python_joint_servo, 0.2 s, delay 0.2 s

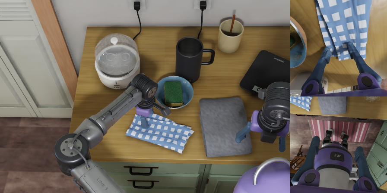R joints 117 5 -82 88 -63 100 -92, 374 46 302, 0 0 -100, 0 -100 0, 100. L joints 89 61 -97 88 90 -82 -65, 517 412 34, 0 0 -100, -100 3 0, 46. Torso joints 269. Camera -104 201 1228, 50 17 -85, 24 -97 -5
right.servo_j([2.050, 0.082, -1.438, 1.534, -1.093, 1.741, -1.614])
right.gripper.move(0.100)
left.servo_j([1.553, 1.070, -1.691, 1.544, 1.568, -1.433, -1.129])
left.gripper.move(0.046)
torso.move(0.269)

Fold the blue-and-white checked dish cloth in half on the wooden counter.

left.servo_j([1.530, 1.077, -1.694, 1.554, 1.557, -1.410, -1.126])
left.gripper.move(0.025)
